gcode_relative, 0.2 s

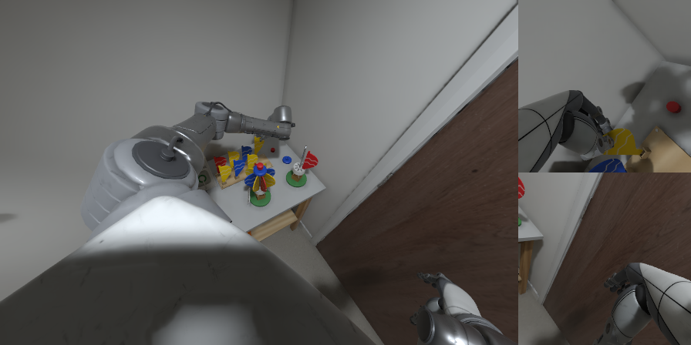R 409 -264 1020, 0 0 -100, 100 0 0, 104, tips 9 -10 133, 25 112 135, 7 113 135, -11 113 131. L 638 542 934, -35 13 -93, -40 -92 2, 0, tips 18 -44 134, 25 -61 135, 6 -59 134, -11 -43 71. Base. Head 43 54. Camera 109 52 1603, 43 40 -81, 69 -73 0

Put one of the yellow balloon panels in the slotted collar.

T2 G91 G1 X-1.1 Y-12.3 Z29.6 A0.1 B-0.1 C-4.3 S0.0
